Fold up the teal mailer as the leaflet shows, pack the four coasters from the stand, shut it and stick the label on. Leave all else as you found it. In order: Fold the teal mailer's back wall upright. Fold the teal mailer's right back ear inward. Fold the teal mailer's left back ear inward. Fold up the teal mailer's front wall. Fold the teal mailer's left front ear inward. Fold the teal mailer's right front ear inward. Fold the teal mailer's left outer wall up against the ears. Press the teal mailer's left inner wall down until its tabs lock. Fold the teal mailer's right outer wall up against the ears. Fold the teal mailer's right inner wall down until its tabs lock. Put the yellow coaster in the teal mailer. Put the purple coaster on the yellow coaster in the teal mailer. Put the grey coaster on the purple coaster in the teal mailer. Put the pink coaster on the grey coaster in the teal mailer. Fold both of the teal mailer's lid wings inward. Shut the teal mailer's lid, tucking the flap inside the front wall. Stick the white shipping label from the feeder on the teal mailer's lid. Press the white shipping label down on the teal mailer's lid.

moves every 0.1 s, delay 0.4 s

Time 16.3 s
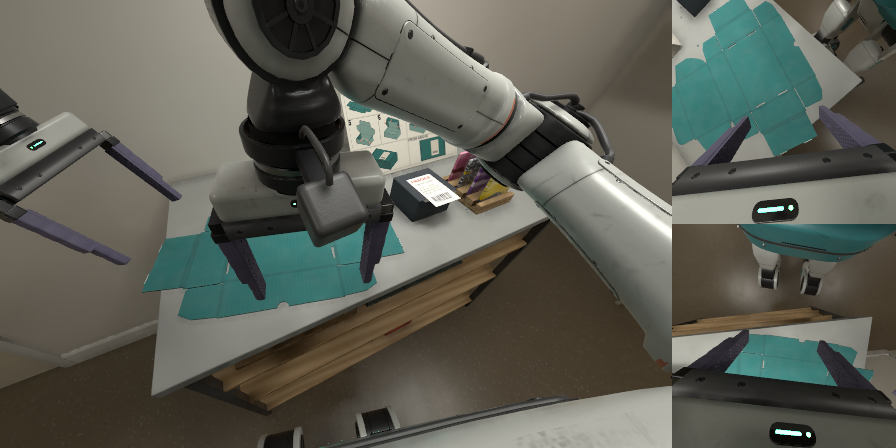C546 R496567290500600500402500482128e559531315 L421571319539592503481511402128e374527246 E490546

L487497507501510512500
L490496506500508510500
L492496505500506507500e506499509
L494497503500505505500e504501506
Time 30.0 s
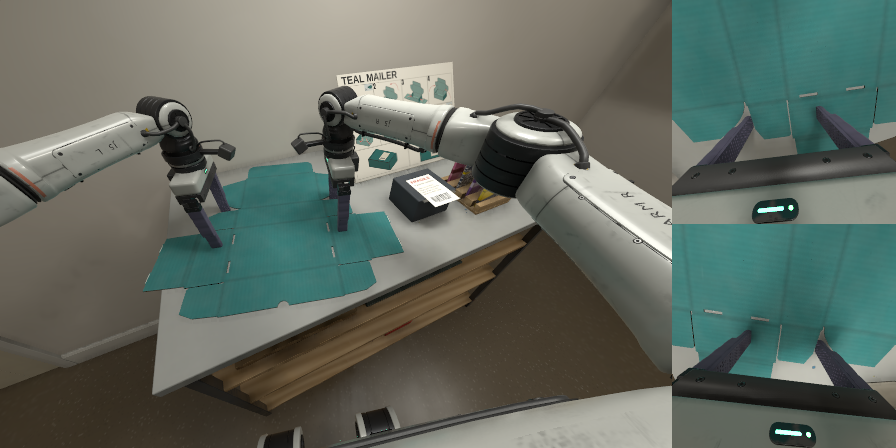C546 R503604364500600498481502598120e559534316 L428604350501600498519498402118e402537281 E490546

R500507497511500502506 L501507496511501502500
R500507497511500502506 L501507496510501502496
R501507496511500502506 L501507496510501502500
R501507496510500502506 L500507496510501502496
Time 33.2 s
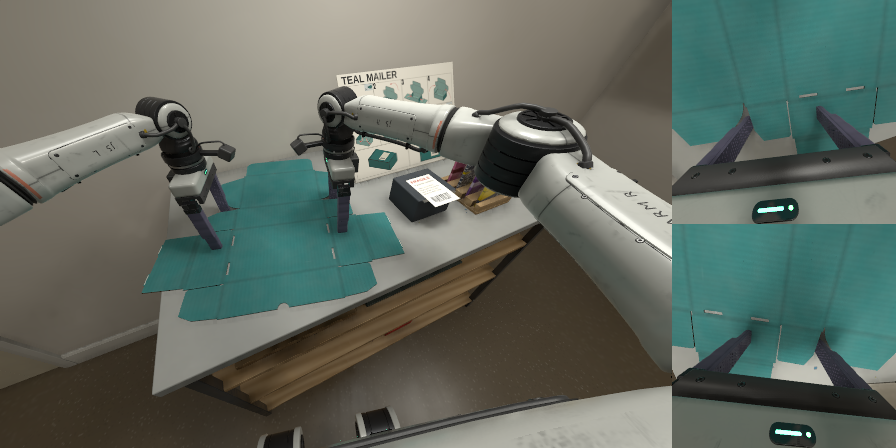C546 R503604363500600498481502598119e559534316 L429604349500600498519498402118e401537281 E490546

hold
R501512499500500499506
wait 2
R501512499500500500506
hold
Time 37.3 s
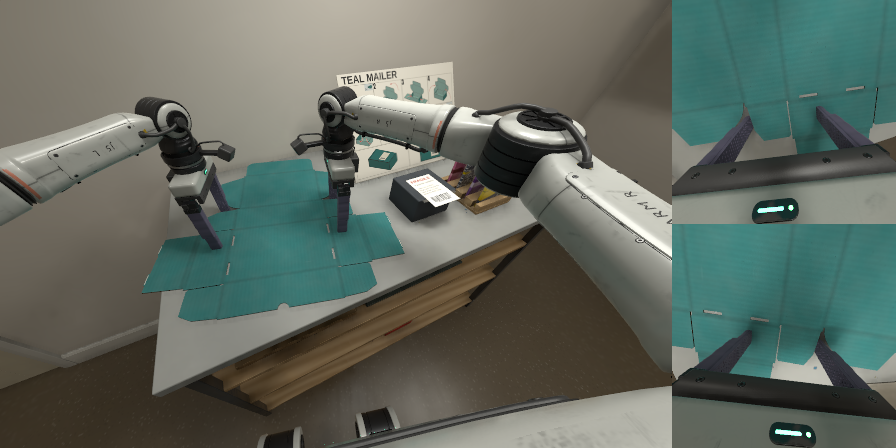C546 R503604363500600498481502598118e559534316 L429604349501600498519498402118e401537281 E490546

R501508497510500501500e519494498 L500507497510500502500
R501507496510500502506e519496498 L500507496511500502506
R502507496510500502506 L500507496510500502506
R502507496510500501506 L500507496510500502506
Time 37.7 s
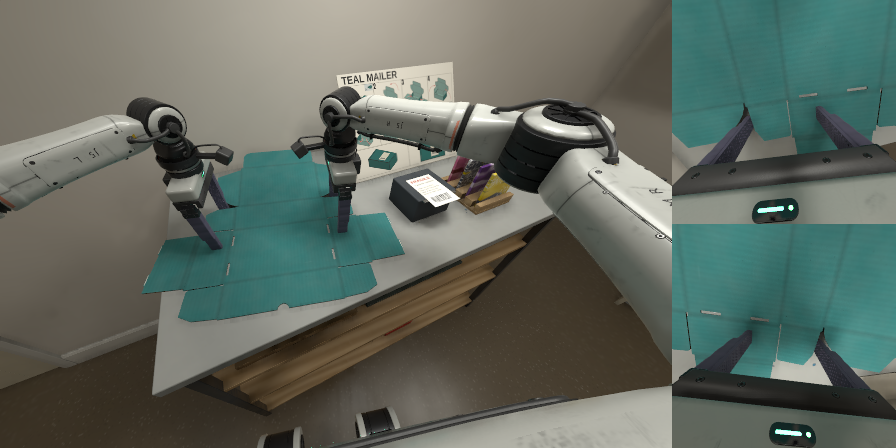C546 R503602363498600508481492598117e566532316 L429602349498600508519508402117e396537277 E490546

R502507496510500501506 L500507495510501502506
R502507496509500501506 L500507495509501502506
R502508496507500501506 L500508496507500502506
R502510497504500500506 L500510497504500501506
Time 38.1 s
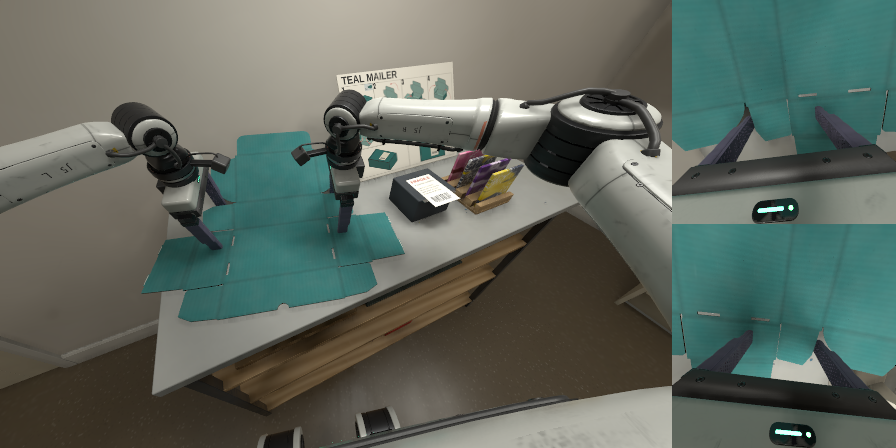C546 R503600362495597523482477596114e574529315 L429600348496597523519523405114e389536271 E490546

R501511498502500500506 L499511498501501500506
R501512499500500499506 L499512498500501500506
R501513499499500499506 L499513498499500501506
R502513499499500499506 L499513498499500501506
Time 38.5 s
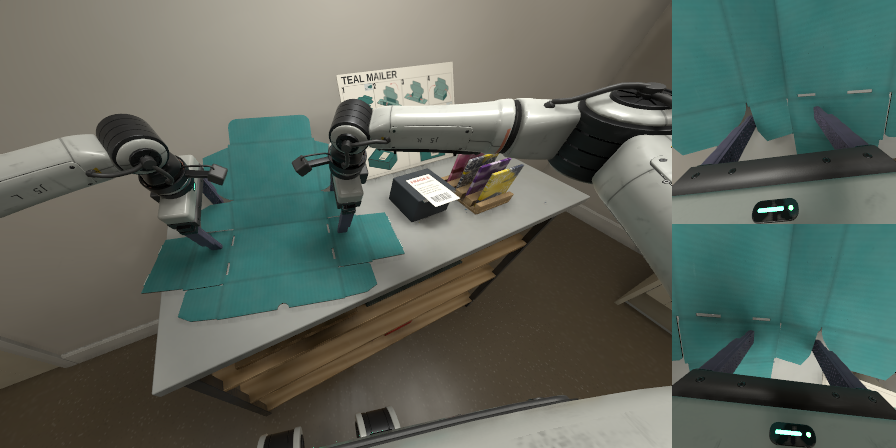C546 R503598361492593536483464592109e579527314 L429598347493593536518537409109e385536266 E490546

L499513498499500501506
R502513498499500499506 L499513498498500501506
L499513498498500501506
R502513498499500499506 L499513497498501500506
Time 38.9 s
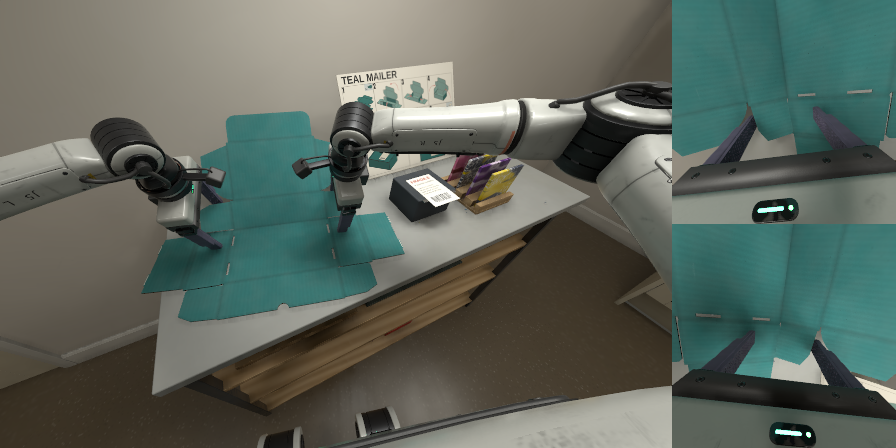C546 R503598361492592537483462591106e580527313 L429597347493592538518539410106e384536265 E490546

L499513497498501500506
R502513496500500498506 L499512496499501501506
R503511494503500499500 L500511493502500502506
R503510492505500500506 L500510491505501502506
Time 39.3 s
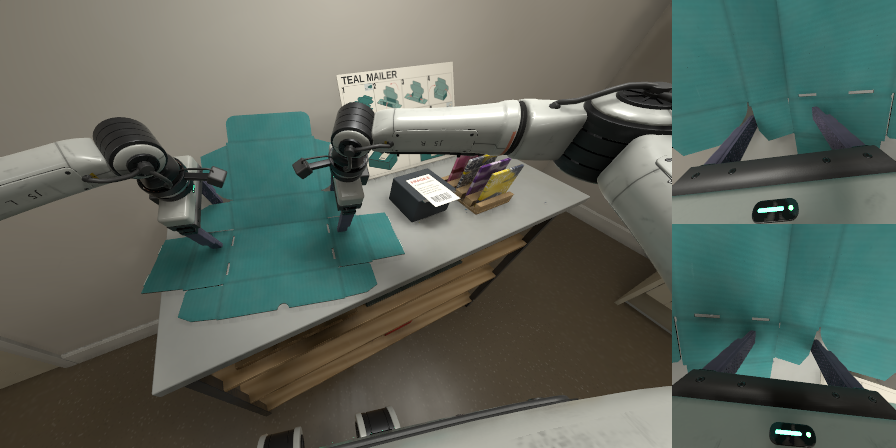C546 R503598361492592538483461591104e580527313 L429597347493592538518539410104e384536265 E490546

R503509491506500500506 L501509490506501502506
R503509491507500500506 L501509491506501502506
R503509491507500500506 L501509491506501502506
R503509491506499500506 L501509491506501502506
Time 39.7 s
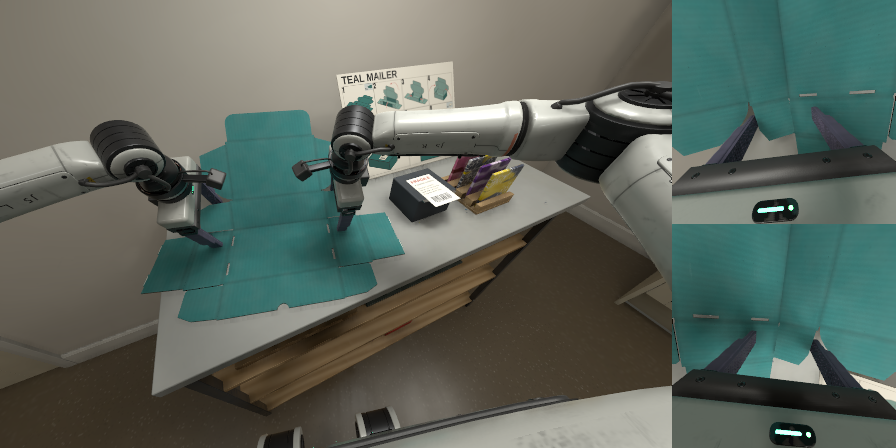C546 R503597361491591542484458589101e581527313 L429597347492590542518543411100e383537264 E490546

R503510492506499500506 L500510490505500502506
R503510492506500500506 L500510490505500502506
R504511491505500499506 L500511490504501502506
R504511491504500499506 L500511491503501502506
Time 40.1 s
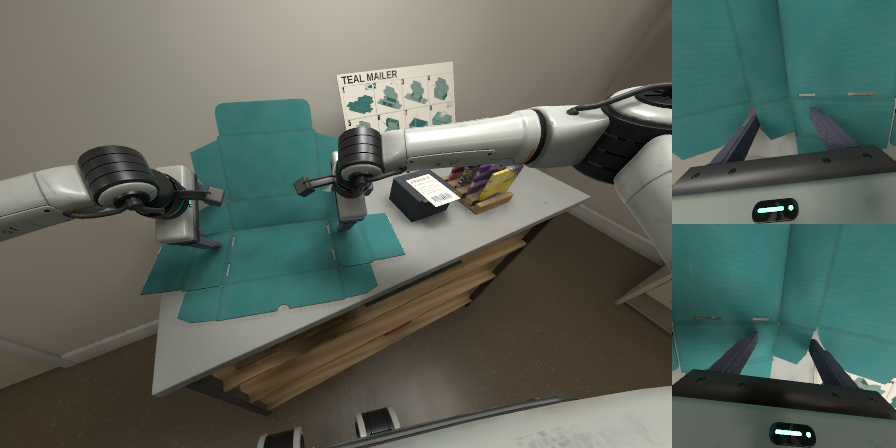C546 R504596358489583554485445582094e584527312 L430596345490583554516555418094e380538259 E490546

R504512491504500499506e500503500 L500512490503500502506e497502494
R504513491503500499506 L500512490503500502506
R504513491503500499506 L500513490502500502506
R504514491502500499506 L501514490501500502506
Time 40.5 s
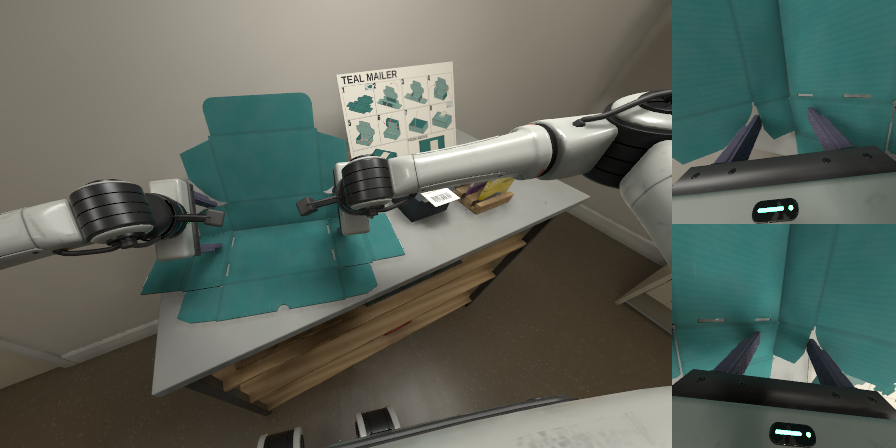C546 R504595356487575565487434574086e586528312 L430595342488574566515567427086e377540255 E490546

R504515491502500499506 L501515490501500502506
R503514492499500498509 L500515491499501501506
R503511497492500496500 L500515495493501500506
R502507500487500496518 L499515498488500499510
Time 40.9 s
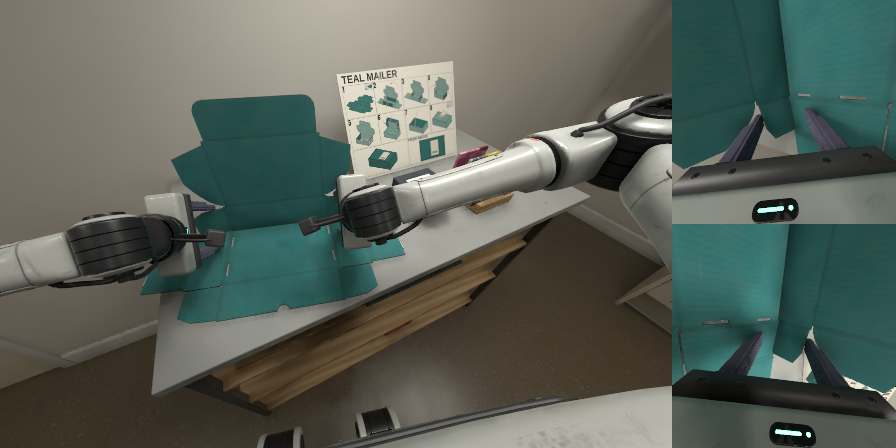C546 R504594354485566574489424565078e586529312 L431594340486565574513576436077e376541252 E490546

R501501503488500497500 L498515501486500499504
R501498503492500497500 L499516501487500499500
hold
hold
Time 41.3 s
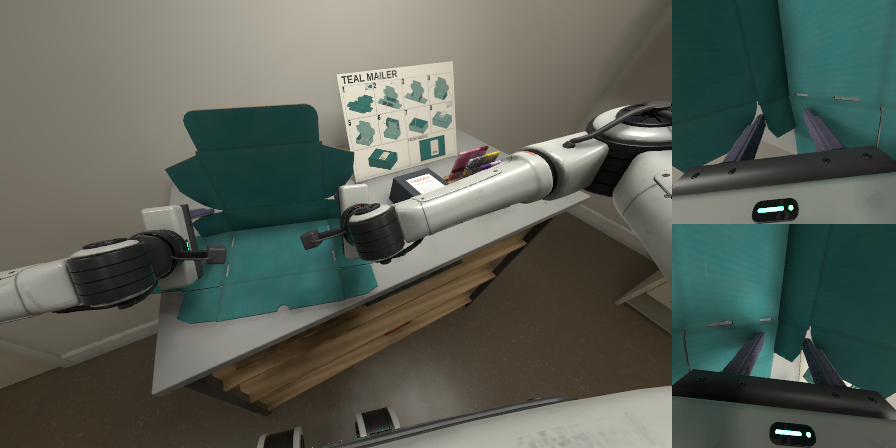C546 R505594353485562577489422561073e586530312 L431594339486561578512580441072e375543250 E490546

hold
R501501502
hold
hold
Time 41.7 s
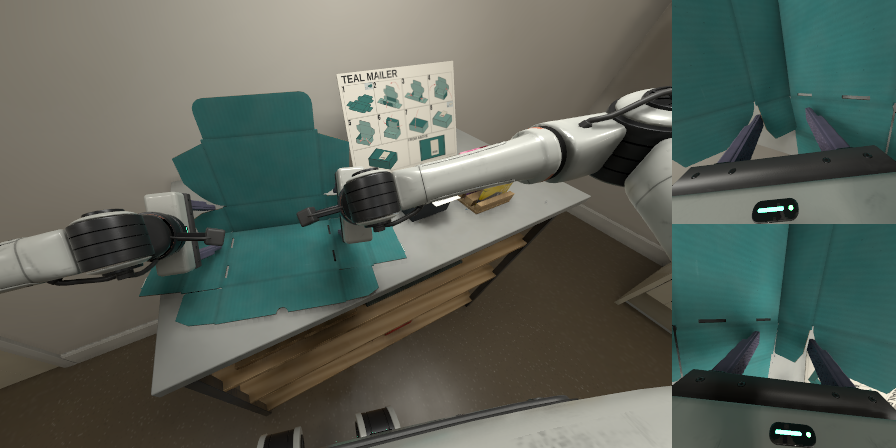C546 R505593354487572569488430570089e586527311 L430594340487568572513573433080e376541252 E490546

R505491491498500498506
R511483482496500499490
R522487484494498504490
R532496493492495510460e558501471
R534501502488493514460
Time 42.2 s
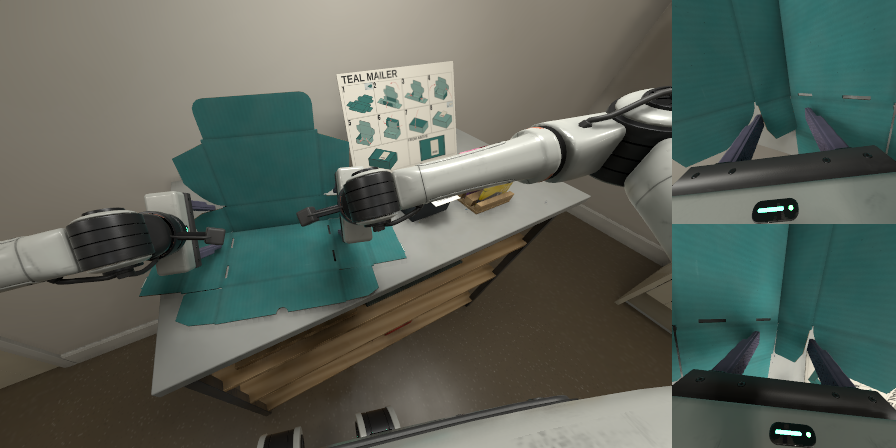C546 R505593354487572569487430570089e586527311 L430594341487568572513573433078e376541252 E490546

R530502510484493514460
R521502521481493514460
R511502530478493513460
R500503534479493512460
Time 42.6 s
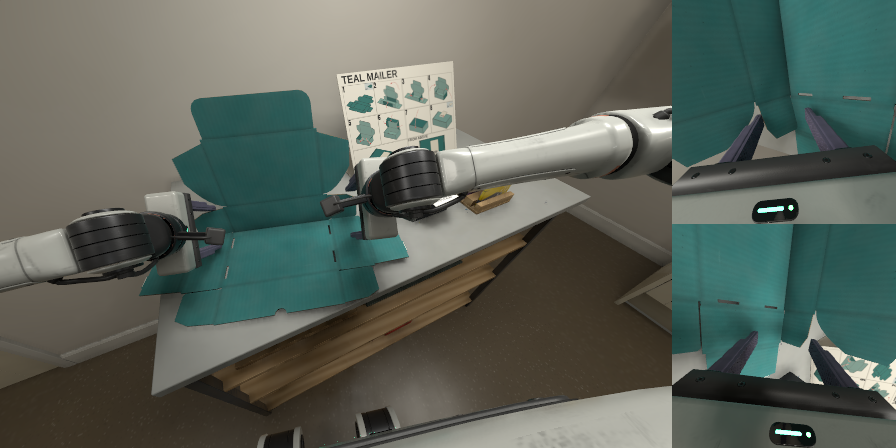C546 R514588348480576561489436576087e601524304 L431594340487568572514573433077e376541252 E490546

R489505534481492512460
R481508530483493512479
R474511525486495511500
R470518512492497510500
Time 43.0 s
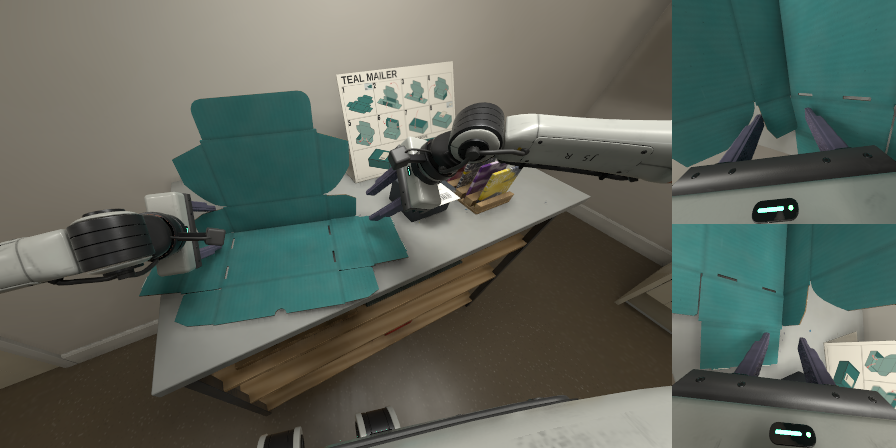C546 R524589356458584535492458590043e616528294 L430594340487568572513573433077e376541252 E490546

R471522497497499508500
R486514483502501503500
R501502472505502498500
R505496468509504493500
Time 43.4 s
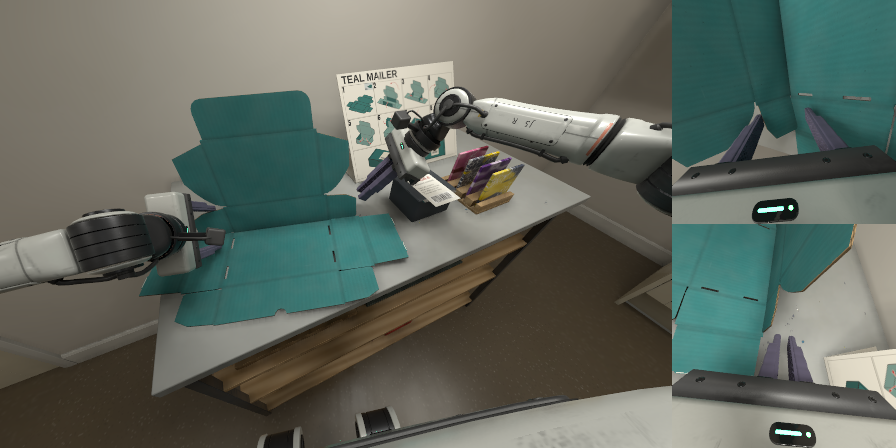C546 R516592369441581508487481597003e602535305 L430594340487568572514573433077e376541252 E490546

R499496468512505490500e518475487
R490497470513505489500
R483499473513505489500
R476499479513505490500
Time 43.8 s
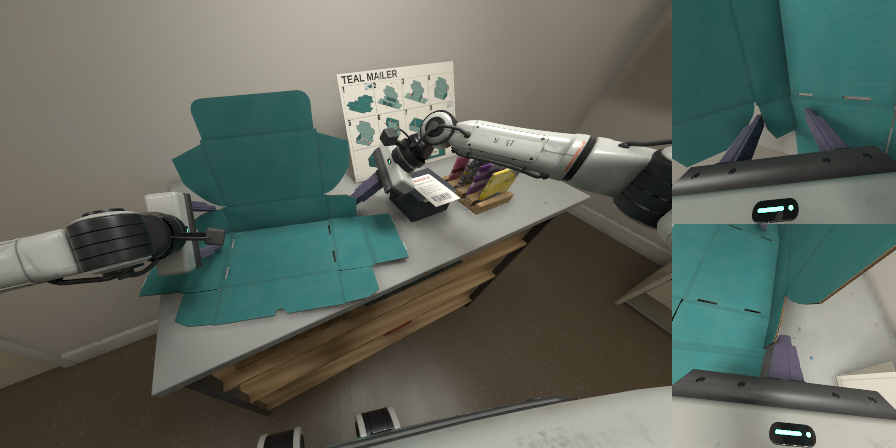C546 R510597362437577508488480597000e604538303 L430594340487568572514573433077e376541252 E490546

R472500485513505490500
R467500494510504493500
R465501503506503497500
R468503514503501499500
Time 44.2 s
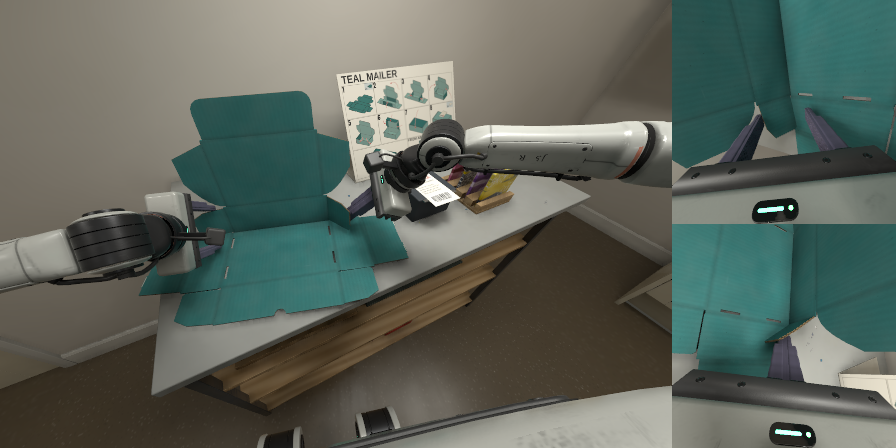C546 R507595349451582529491462592000e608527301 L430594340487568572513573433077e376541252 E490546

R474504519
R484503514500500500500e484498505
R496501504e495497501
R508499493
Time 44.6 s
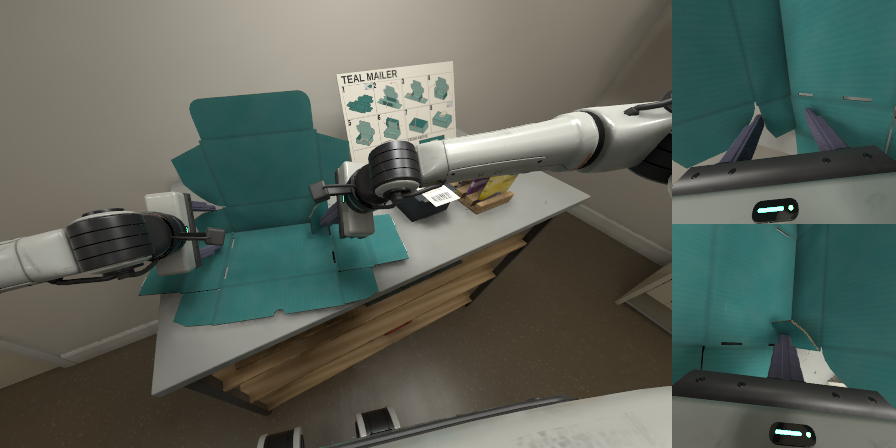C546 R493595346462581544492449586000e592524309 L430594340487568572513573433077e376541252 E490546

R520498484
R528498486499500501500
R530499492497499502500
R530500500494498503500
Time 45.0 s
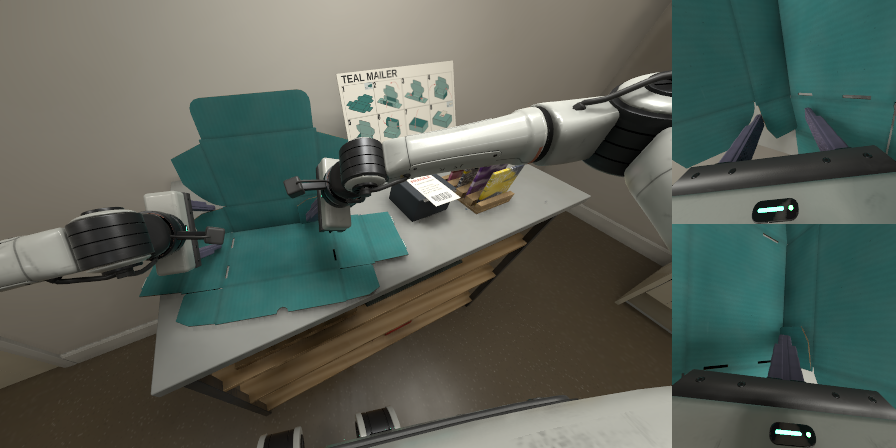C546 R486596351463581545492449585000e584524312 L431594340487568572514573433077e376541252 E490546

R529500505494497503500
R526498505503501497500e520497488
R522497501514505491540e502492497
R516494498520508487540
